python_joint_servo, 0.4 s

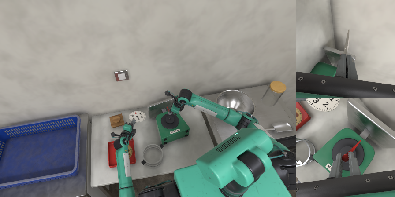R joints 52 16 -56 90 -129 83 0, 646 17 192, 23 34 -91, 83 -56 0, 15. L joints 8 20 -3 93 -116 39 44, 680 262 121, 81 -49 -32, 27 -16 95, 2. Torso joints 835. Base. Camera -67 244 1318, 60 -8 -79, -23 -97 -8
right.servo_j([0.911, 0.277, -0.978, 1.565, -2.245, 1.454, 0.008])
right.gripper.move(0.015)
left.servo_j([0.135, 0.346, -0.057, 1.631, -2.025, 0.677, 0.774])
left.gripper.move(0.002)
torso.move(0.835)
base.move(0.000, 0.000, 0.000)

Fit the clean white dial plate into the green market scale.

right.gripper.move(0.000)
left.servo_j([0.008, 0.199, -0.087, 1.843, -2.293, 0.667, 0.928])
left.gripper.move(0.000)
